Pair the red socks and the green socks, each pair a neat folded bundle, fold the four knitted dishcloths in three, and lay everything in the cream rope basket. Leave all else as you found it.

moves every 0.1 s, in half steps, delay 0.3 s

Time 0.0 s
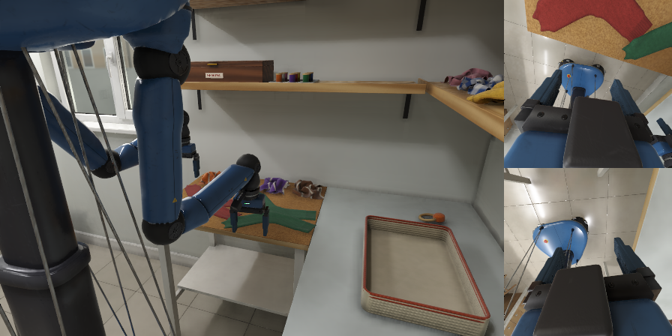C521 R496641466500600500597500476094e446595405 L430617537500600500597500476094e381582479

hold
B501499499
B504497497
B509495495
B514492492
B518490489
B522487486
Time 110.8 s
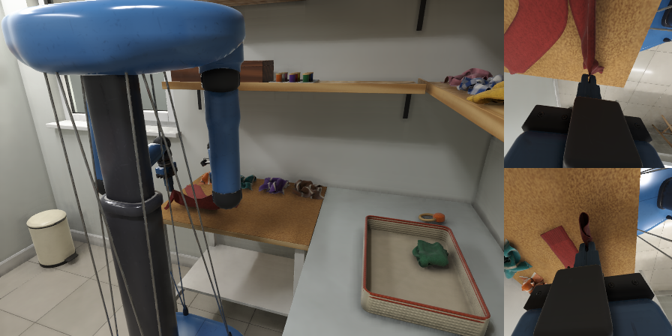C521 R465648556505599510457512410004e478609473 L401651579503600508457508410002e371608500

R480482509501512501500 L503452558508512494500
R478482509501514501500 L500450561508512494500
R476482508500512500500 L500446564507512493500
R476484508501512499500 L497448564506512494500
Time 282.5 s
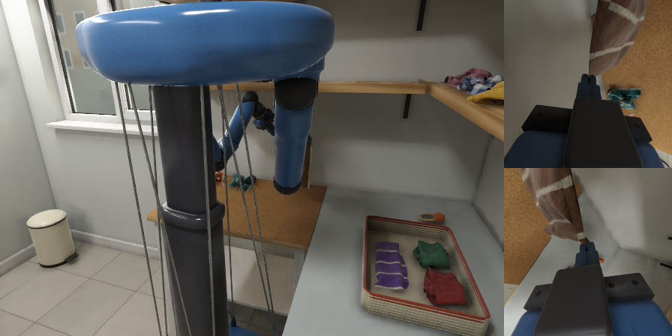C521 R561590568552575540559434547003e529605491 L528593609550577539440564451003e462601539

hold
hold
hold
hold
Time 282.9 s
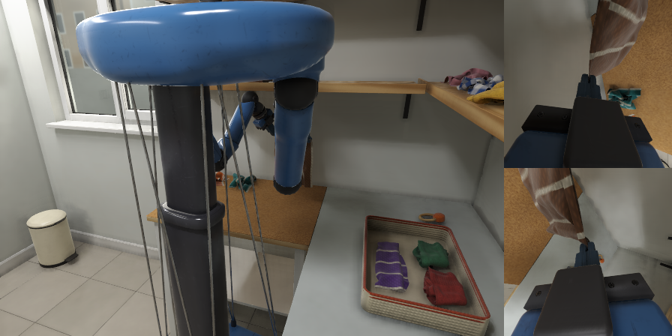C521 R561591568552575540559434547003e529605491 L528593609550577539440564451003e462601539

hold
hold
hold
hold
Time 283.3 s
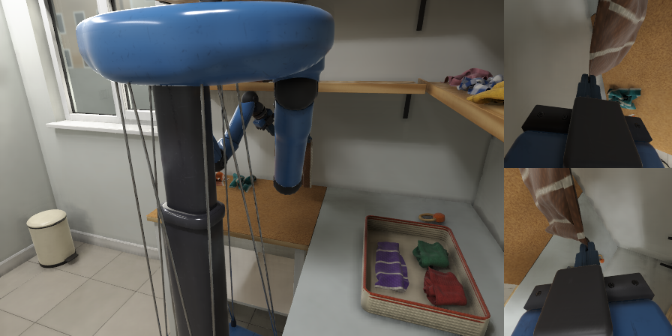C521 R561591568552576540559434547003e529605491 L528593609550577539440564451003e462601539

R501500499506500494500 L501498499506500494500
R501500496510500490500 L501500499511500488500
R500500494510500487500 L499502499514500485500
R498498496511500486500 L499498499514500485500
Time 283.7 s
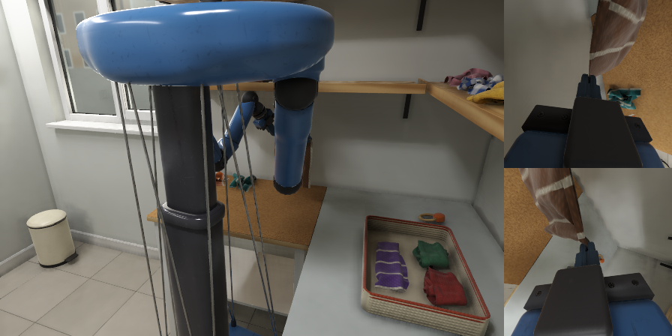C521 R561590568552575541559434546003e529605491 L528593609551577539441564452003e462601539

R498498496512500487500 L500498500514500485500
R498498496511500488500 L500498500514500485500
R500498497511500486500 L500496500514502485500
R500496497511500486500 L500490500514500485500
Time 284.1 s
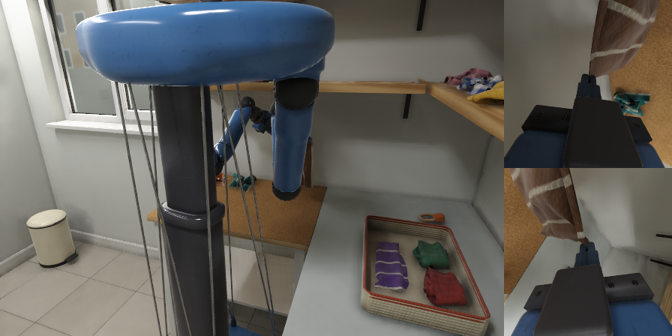C521 R561591567559566546552425541003e528608485 L528593609558567546448574458003e458605534

R500492497511500486500 L497482500511500486500
R500490497511500486500 L496478499510500487500
L496484499507500493500
R500498497503500497500 L499496499503500497500
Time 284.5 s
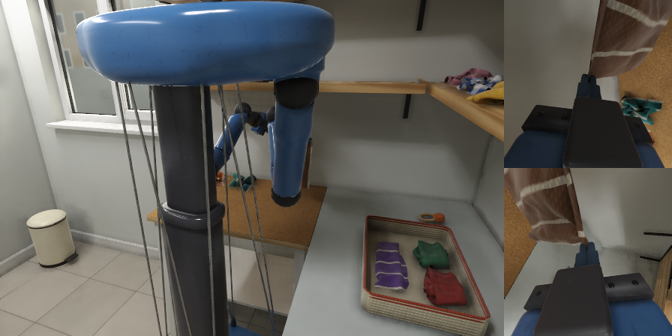C521 R561590567565556551544417534003e527610478 L528592609565555552456583466003e453608528

hold
hold
hold
hold
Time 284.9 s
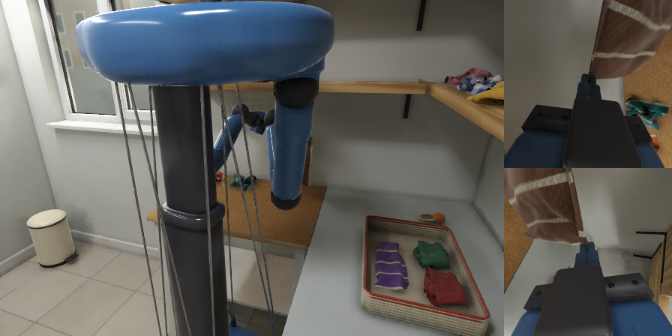C521 R561589566568550554539413531003e526611474 L527589609568550554460587469003e451609526

hold
hold
hold
hold
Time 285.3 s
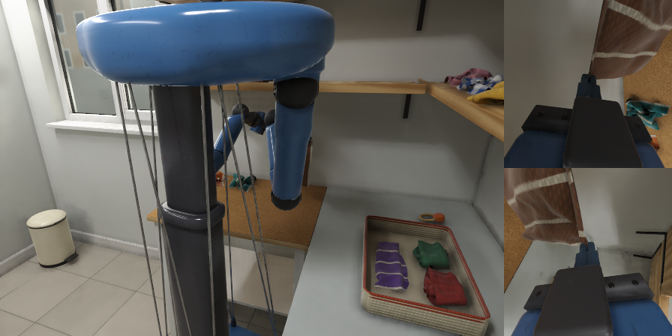C521 R561589567568550554539413531003e526611474 L527589609568550554460587469003e451609526

hold
hold
hold
hold
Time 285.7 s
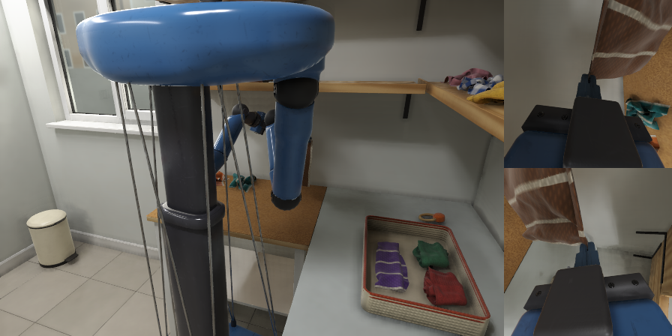C521 R561589567568550554539414531003e526611474 L527589609568550554460587469003e451609526

hold
B500500497
B500499490
B500498480
B500497470
B500497461
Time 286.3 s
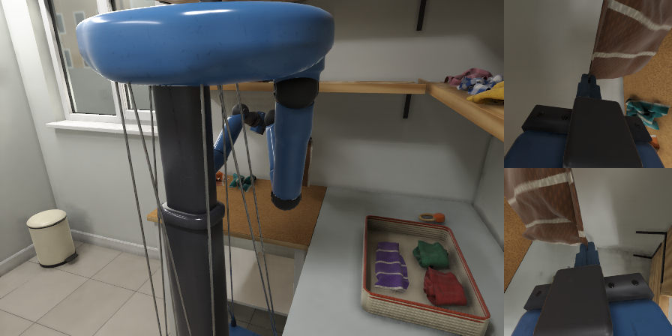C521 R561589566568550553540413531003e526611474 L528589609568550553460587470003e451609526

B500496454
L500498500 B500495446
B500494438
B500494433
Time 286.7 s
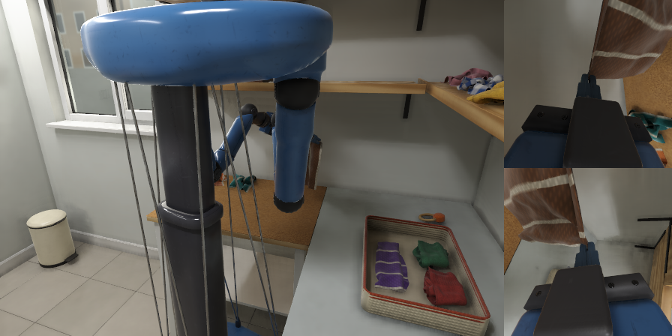C521 R571589557572550547542413527003e529611469 L542589603573550547458587473003e458609527

B500494429
B500494425
B500493422
B500493421
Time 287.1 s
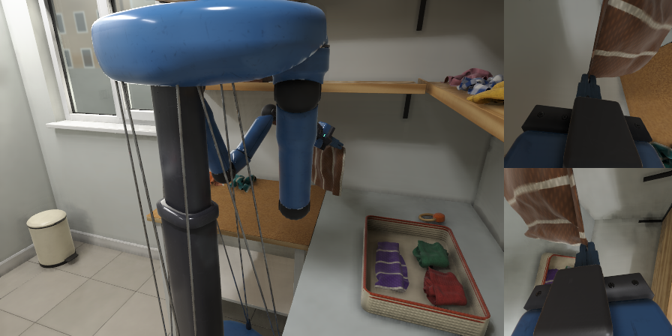C521 R590589536580550533546413519003e532611457 L569589586580550533454587481003e473609527

B500493420
B500493421
B500493424
B500494428
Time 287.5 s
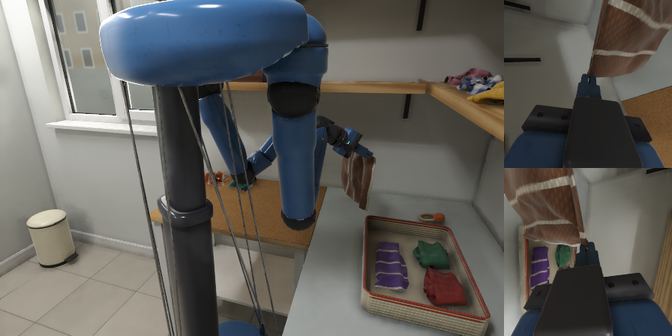C521 R606589509585550516549413509003e532611441 L596589562585550516451587491003e492609523

B500495433
B500495438
B500495445
B500496453
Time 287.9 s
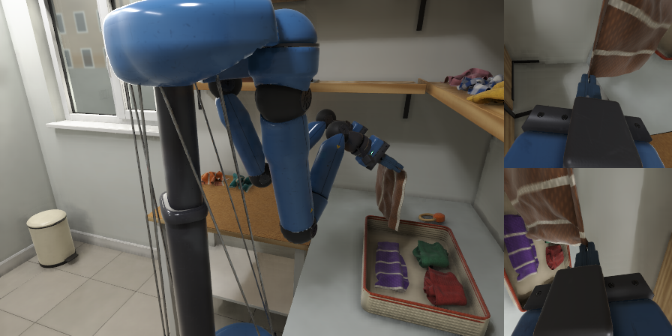C521 R617589470586550493550413496003e529611426 L622589523586550493450587505003e509609515

B500496461
B500497469
B500498479
B500499488
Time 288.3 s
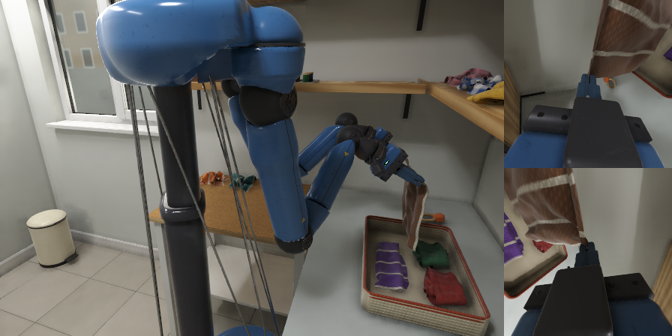C521 R619589443584550478548413487003e524611415 L633589496584550478452587513002e520609507

hold
hold
hold
hold
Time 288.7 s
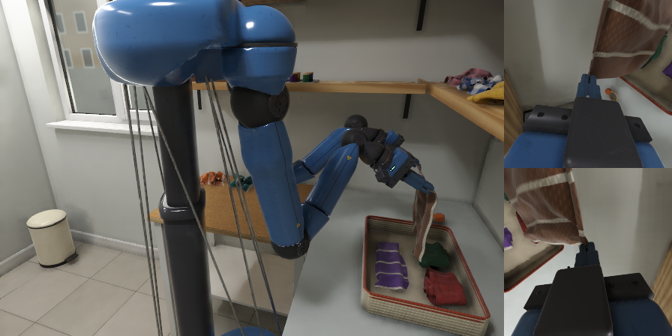C521 R618589433582550473547413484003e522611411 L635589484582550472453587516002e524609503

hold
hold
hold
hold
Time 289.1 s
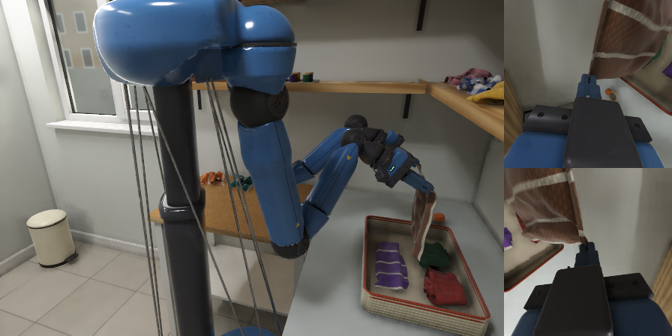C521 R618589433582550472547413484003e522611411 L636589484582550472453587516002e524609503

hold
R499512499503500506500 L499512499503500506500
R496524496503500511500 L499524499503500511500
R494528494505502513500 L499528499505500513500
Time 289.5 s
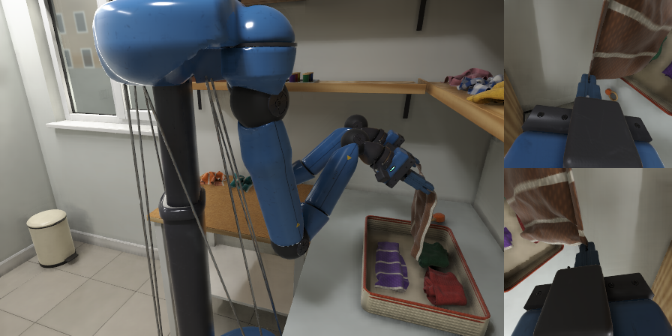C521 R618589433582550472547413484003e522611411 L635589484582550472453587516002e524609503

R493528496505502513500 L497528500505500513500
R494528497505502513500 L497528500505500513500
R494528494505502513500 L497528500506502514500
R494528494506502514500 L497528500506502514500
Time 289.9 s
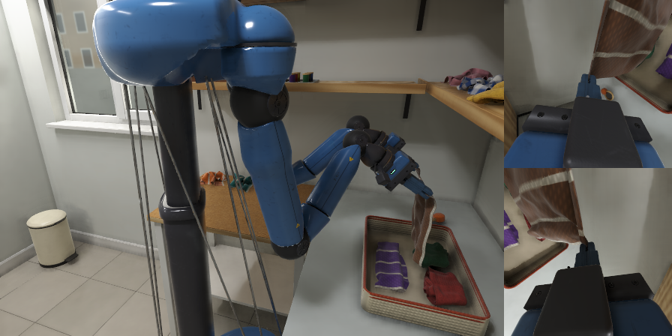C521 R618593432579555473552416482003e522611411 L635592483579555473448584518002e525609502

R494528494505502515500 L497528500505500513500
R494526494503500514500 L499528501505500513500
R494528494505500513500 L499528501506500514500
R494528494505502513500 L499528501506500514500
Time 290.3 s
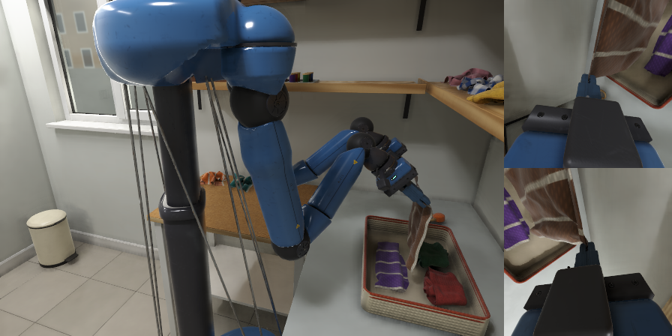C521 R616600431572564475560423478003e522611410 L635599483572564474440577522002e527608502

R494526494505502513500 L499526501506500511500
R497516494 L499516501
R497506494500502503500 L500504503501498501500
R497500497
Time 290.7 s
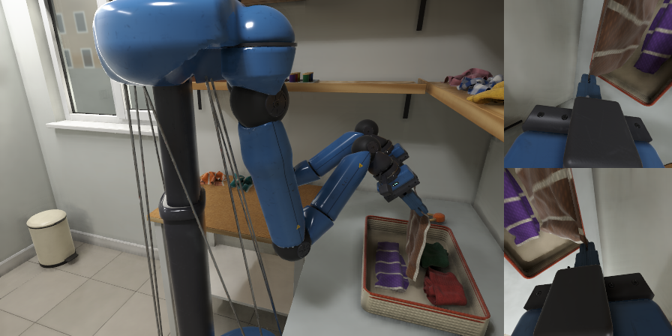C521 R615606431566572477567430475003e523611409 L634606483565572476432569525002e529607502

hold
hold
hold
hold
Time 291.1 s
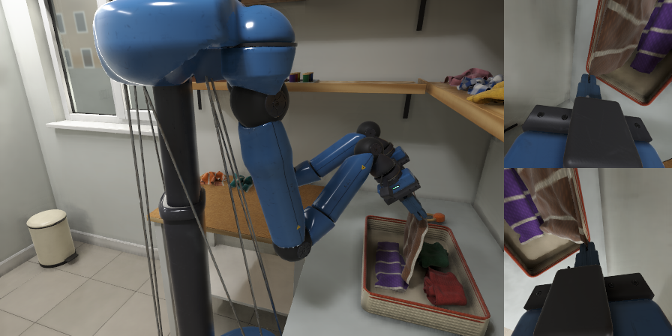C521 R615608430563574478570433474003e523611409 L634608483563574477430567525002e529607501

hold
hold
hold
hold
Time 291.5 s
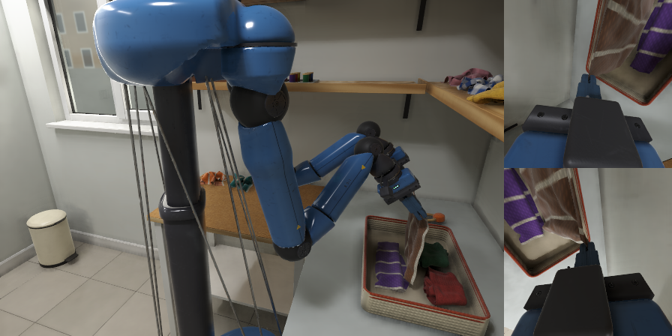C521 R615608431563574478570433474003e523611409 L634608483563574477430567525002e529607501

hold
hold
hold
hold
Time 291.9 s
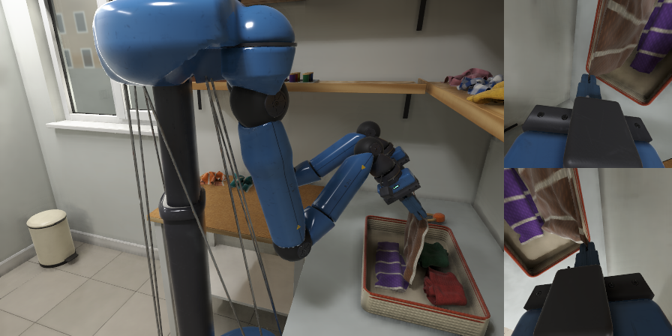C521 R615608431563574478570433474003e523611409 L634608483563574477430567525002e529607501

hold
R492508500500500503500 L493508504503500503500
R485516505500500506500 L485516507503500506500
R480520506502500507500 L480520509503498506500
R479522508502500507500 L480522509503498506500
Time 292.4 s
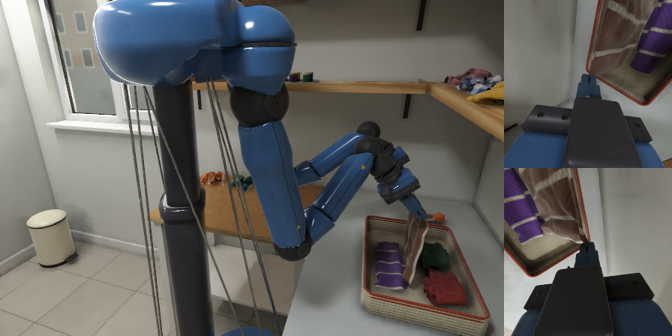C521 R615608431563574478570433474003e523611409 L634608483563574477430567525002e529607501

R476524508503502508500 L478524509503500508500
R476526508503502508500 L475524509503500508500
R473528508503500508500 L473526511503498508500
R472528509502500510500 L475528512504498510500
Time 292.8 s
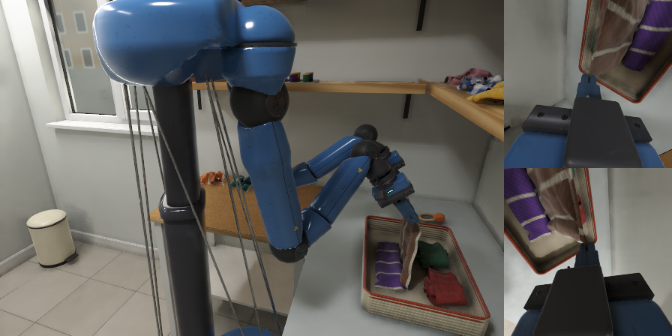C521 R611613432559578479573437473003e521612408 L630613484559578479427563527002e527608502

R472526509502500510500 L475528512504500510500
R473526508503500508500 L473528511503500508500
R475524506503500508500 L475526512503500508500
R476524508503500508500 L476524511503500508500
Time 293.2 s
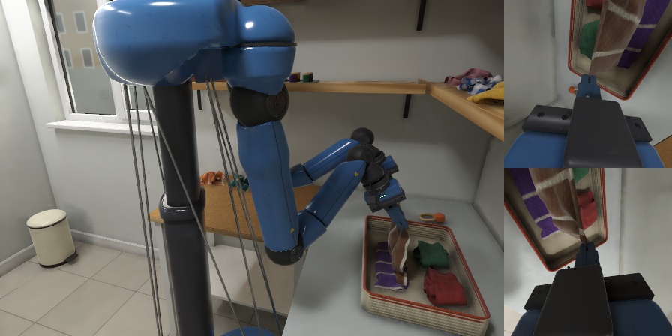C521 R605619434554582481577443472003e518612407 L624619486554582481423557528002e523609502

R476524508503500508500 L478522509504500507500
R478522506503500508500 L479522510504498507500
R479520505503500508500 L480522509503498508500
R479522505503500508500 L480522509503500508500
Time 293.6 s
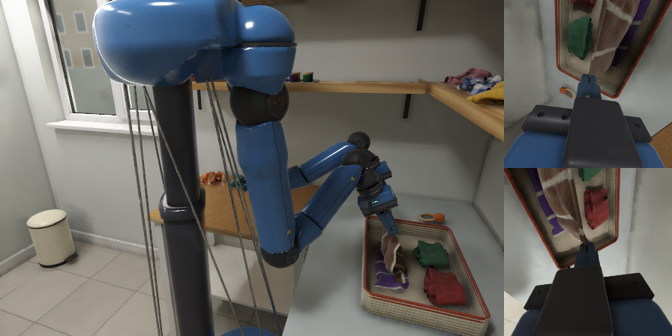C521 R600625436549586483580448471003e515613405 L619625488548586482419552529002e519611503

R480522506502500507500 L480520509504500507500
R482518505502500507500 L482518508503500506500
R487510502 L490510504502500504500
R494504500500500503500
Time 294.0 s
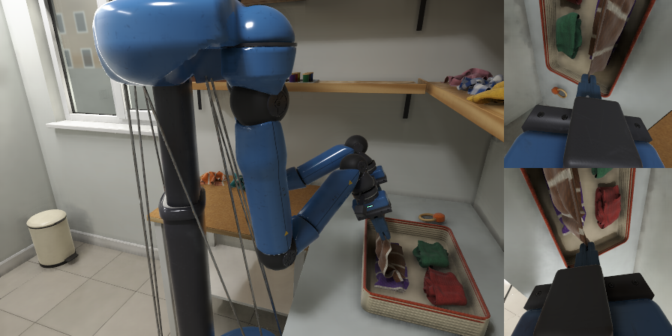C521 R596629438544589485583454470003e513613404 L614630490543589484417546530002e517611503

hold
hold
hold
hold
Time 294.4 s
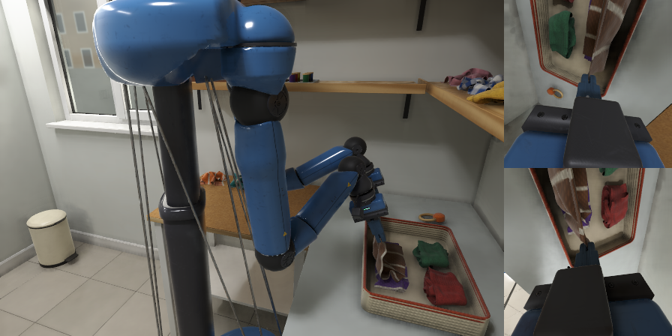C521 R593632439541590486585456469003e512614403 L612631490541590485416544531002e515612503

hold
R508490497496502499500 L507490498500498497500
R517480494494504497500 L518480495500498494500
R520476491493504496500 L522476494501498493500
R520476491493502496500 L522476494501500493500
R520474491493502496500 L520476494501500493500
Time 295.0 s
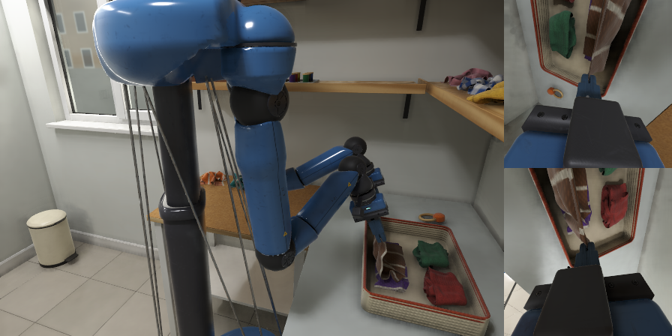C521 R594631438542590485584456469003e513613404 L613631490542590485416544530002e516612503

R520474491493504496500 L520474494500498494500
R521474492493504496500 L522472494500498494500
R522474491491504497500 L522474494501498493500
R522472491491504497500 L522474494501498493500
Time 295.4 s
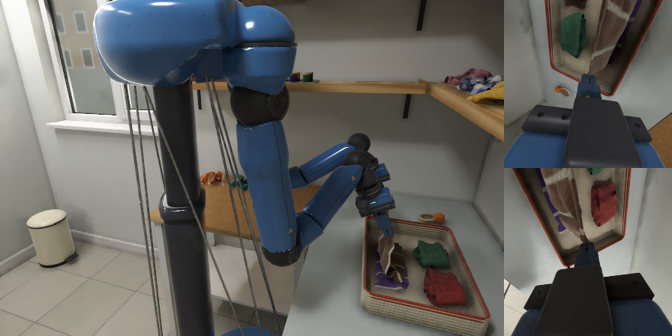C521 R599626437544588480582452470003e517613407 L617626488546588485418548530002e519611502

R521472490493504496500 L522472494501498493500
R520472491493504496500 L521472492501498493500
R520472491491504497500 L521470492501498493500
R522470491491504497500 L522470494501498493500
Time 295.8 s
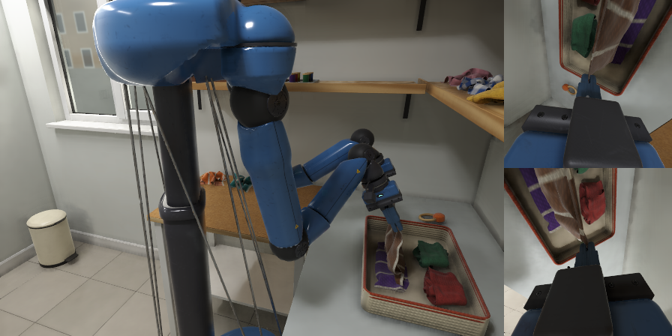C521 R603620435545585473580448471003e522611410 L622620487550585486420552529002e523609501

R522470491491504497500 L524470492501496493500
R522470491493504496500 L524468492501496493500
R521470492493504496500 L524468492501498493500
R520470491491504497500 L524468492501498493500
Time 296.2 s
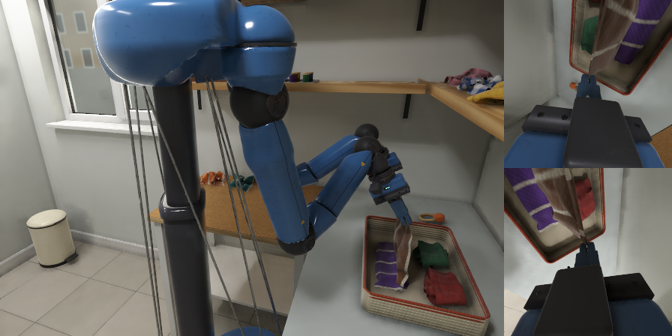C521 R607615433546583468578445471003e527610413 L626615485554583487422555529002e527608500

R520470491491504497500 L521470492501498493500
R513480495 L514480497
R504494498499502499500
hold
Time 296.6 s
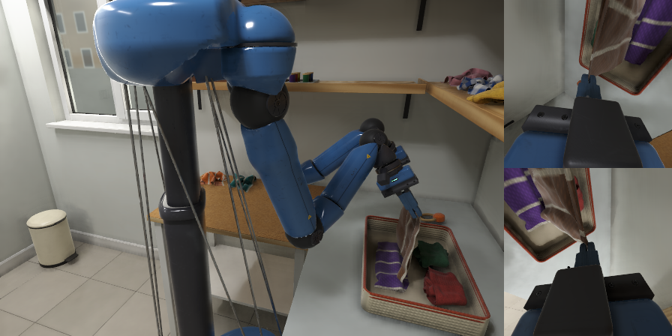C521 R613607431547579461576441472003e532607417 L632607483558580489424559528002e532606499

R499500499
hold
hold
hold
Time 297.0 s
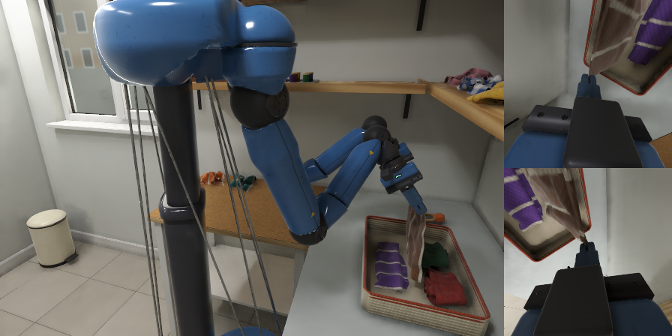C521 R615605431547578459575440473003e534606418 L634605483560579489425560527002e534605498

hold
hold
hold
hold
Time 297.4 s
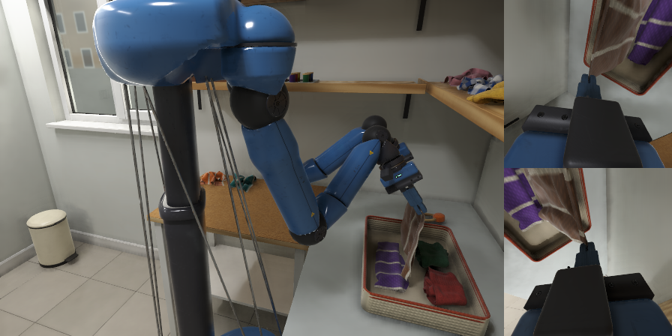C521 R615605431547578459575440473003e534606418 L634605483560579489425560527002e534605498

hold
hold
hold
hold
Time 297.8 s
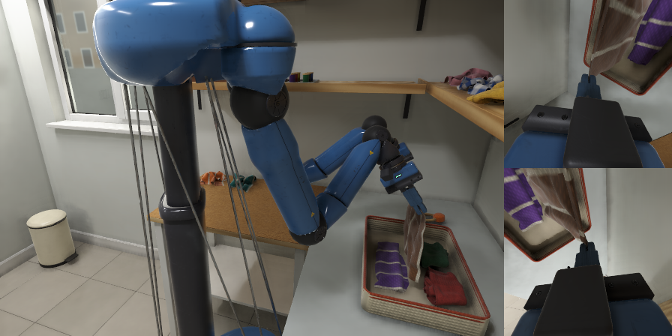C521 R615605431547578459575440473003e534606418 L634605483560579489425560527002e534605498

hold
hold
hold
hold
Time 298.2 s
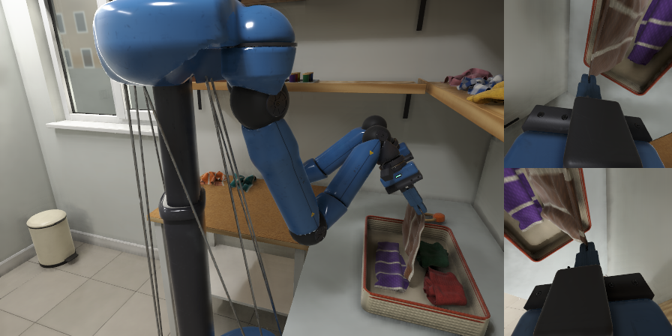C521 R615605431547578459575440473003e534606418 L634605483560579489425560527002e534605498

hold
hold
hold
hold
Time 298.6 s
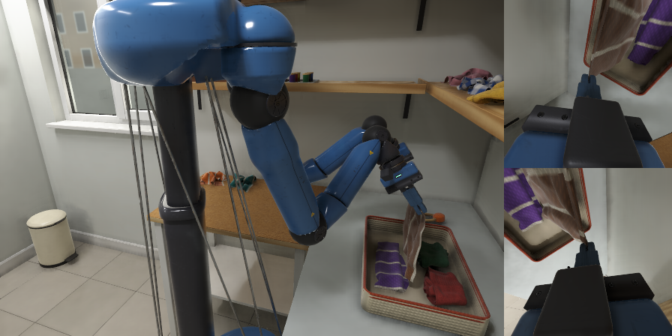C521 R615605431547578459575440473003e534606418 L634605483560579489425560527002e534605498

hold
hold
hold
hold
